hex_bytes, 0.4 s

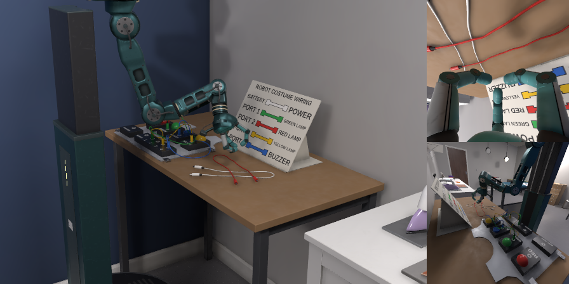R 101 745 2079, 49 87 1, 45 -26 85, 24, tips 0 -20 137, 18 10 136, -18 10 137. Base. Camera 825, 0 33 94, 100 0 0

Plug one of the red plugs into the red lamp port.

689500748A78A56339D5B800800800800800800800800800800800800
